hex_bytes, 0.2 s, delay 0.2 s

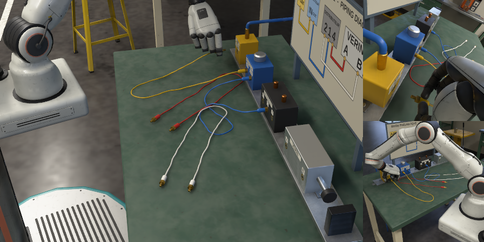R 101 880 1651, 21 98 3, 13 0 -99, 0, tips 24 52 154, 27 79 156, 9 64 89, -15 61 80, -31 60 72. Base. Camera 1778, -2 58 81, 100 4 0

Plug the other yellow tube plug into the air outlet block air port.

8497FA80B800800800FF1800800800800800800800800800800800800800800800800800800
